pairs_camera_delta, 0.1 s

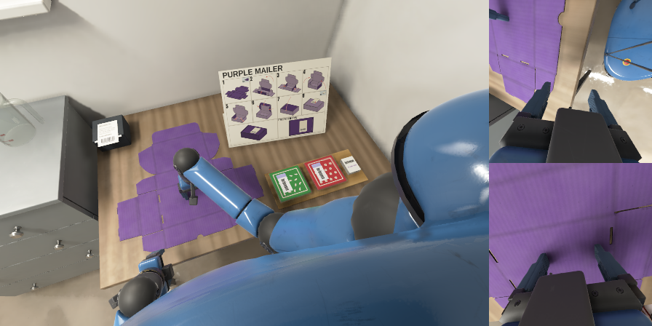R -166 105 869, 0 50 87, 95 -28 16, 90. L -245 311 707, -12 15 98, 29 95 -11, 75. Base. Camera 1599, 0 -50 -86

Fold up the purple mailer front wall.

R: position x=+0 y=+16 z=-2 rotation rx=-0.3 ry=+0.1 rz=-0.1 grip=+1 | L: position x=+0 y=+0 z=+2 rotation rx=+0.2 ry=-0.3 rz=+0.1 | base forward=+0 left=+0 turn_left=+0.0
